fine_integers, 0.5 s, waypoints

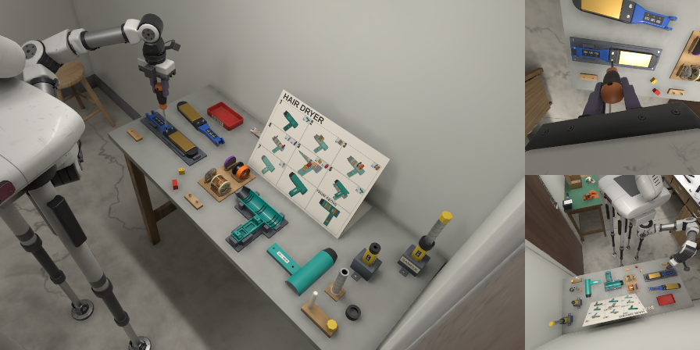R 652 -26 218, 0 0 -100, 5 -100 0, 31. Base. Camera -140 -793 1021, 60 27 -75, 48 -87 7
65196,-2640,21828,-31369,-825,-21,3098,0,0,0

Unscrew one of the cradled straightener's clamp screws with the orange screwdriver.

65076,-2547,21841,-26481,16882,-11,2132,-2,-10,0
